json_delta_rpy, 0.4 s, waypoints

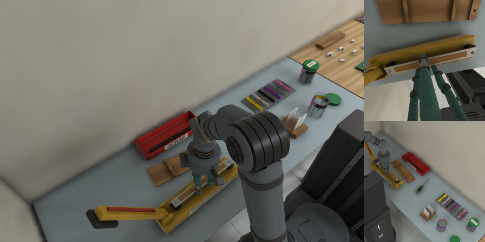R 157 -333 92, 3 0 -100, -85 -53 -2, 41. Base. Camera 452 -4 924, -38 -54 -75, -80 60 -4

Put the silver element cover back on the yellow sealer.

{"arm": {"position": {"x": -0.3, "y": 0.5, "z": -2.6}, "rotation": {"roll": -0.1, "pitch": -0.2, "yaw": 0.0}, "grip": 0.29}, "base": {"forward": -0.1, "left": 0.0, "turn_left": 0.0}}
